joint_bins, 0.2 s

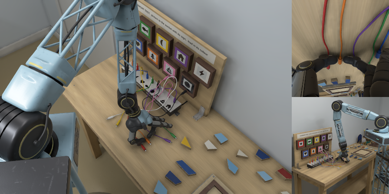R joints 34 69 -7 125 52 -18 -26, 308 -350 6, -24 -27 -93, 50 -86 12, 14, tips 0 -20 157, 30 123 159, 0 18 160, -30 125 156. Torso joints 822. Base. Camera -302 -284 1156, 60 -6 -80, -10 -99 0

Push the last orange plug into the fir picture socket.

128 128 128 128 128 128 128 11 128 129 128 128 128 128 128 126 128 128 128 128 128 128 128 128
